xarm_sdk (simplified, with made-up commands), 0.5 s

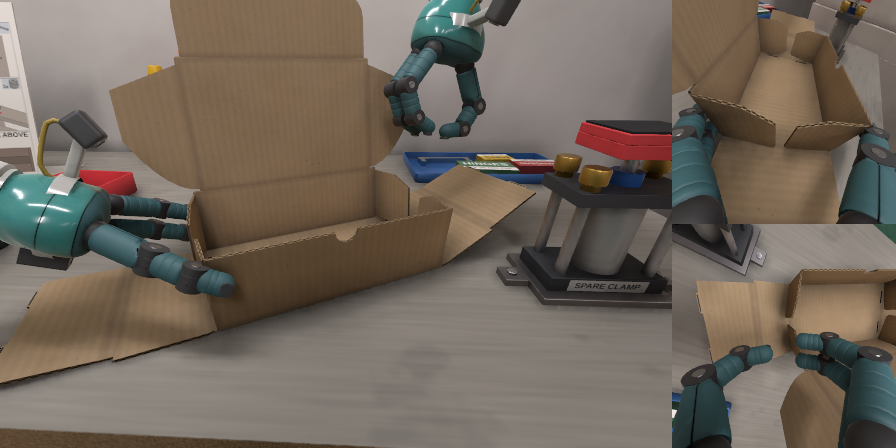R 507 -291 121, -22 21 -95, -1 98 22, 22, tips 0 -20 129, 12 19 131, -12 19 131. L 483 -25 42, -1 -90 -45, -98 -7 16, 126, tips 0 87 138, 12 -83 142, -12 -81 143. Base. Head -22 27. Camera 190 -35 200, 83 -34 -45, -38 -92 0
right.set_servo_cartesian([506.7, -291.4, 121.0, 167.0, -12.0, -176.7])
right.set_gripper_position(146)
right.move_thumb(0.0, -19.7, 129.2)
right.move_index(11.5, 19.2, 131.0)
right.move_middle(-11.5, 19.0, 131.0)
left.set_servo_cartesian([483.3, -25.5, 41.5, 160.3, -61.8, -68.6])
left.set_gripper_position(850)
left.move_thumb(0.0, 87.3, 138.4)
left.move_index(11.5, -83.2, 141.6)
left.move_middle(-11.5, -81.3, 143.0)
base.move(0.0, 0.0, 0.0)
head.move(-22.5, 26.6)

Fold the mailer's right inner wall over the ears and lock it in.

right.set_servo_cartesian([514.4, -398.8, 94.0, 143.5, -8.9, -176.0])
right.set_gripper_position(149)
right.move_thumb(0.0, -19.8, 129.6)
right.move_index(11.5, 19.7, 131.2)
right.move_middle(-11.5, 18.7, 131.0)
left.set_servo_cartesian([484.4, -25.5, 41.1, 160.1, -61.8, -68.4])
left.move_thumb(0.0, 83.7, 140.9)
left.move_index(11.5, -79.9, 143.3)
left.move_middle(-11.5, -78.8, 144.2)
base.move(0.0, -0.1, 0.0)
